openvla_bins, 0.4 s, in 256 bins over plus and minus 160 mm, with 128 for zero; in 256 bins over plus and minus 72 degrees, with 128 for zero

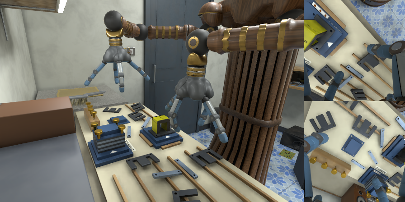R -160 -81 834, 2 95 32, 31 29 -90, 158, tips 0 -91 179, 146 0 157, 0 86 179, -146 0 157. L 138 86 625, -3 95 30, 87 -12 47, 88, tips 0 54 178, 146 0 158, 0 -54 179, -145 0 158. Camera 391, 2 -95 -31

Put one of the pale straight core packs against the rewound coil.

148 178 98 128 137 129 169 128 137 128 128 128 128 128 117 128 128 128 128 179 144 86 128 128 128 115 128 128 128 128 128 128 128 128 128 128 128 128
